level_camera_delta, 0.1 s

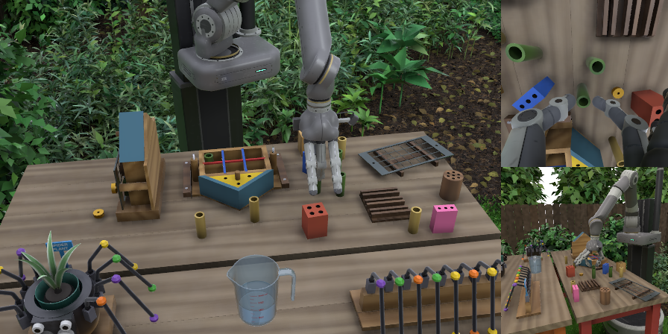R 150 786 1151, 1 100 -7, 5 -7 -100, 28, tips 0 -27 176, 30 125 157, 0 24 178, -30 125 157. Base. Camera 863, -2 56 83, 100 4 0

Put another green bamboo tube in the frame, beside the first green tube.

R500501500500500500492t500504500i500500500m500495500r500499500
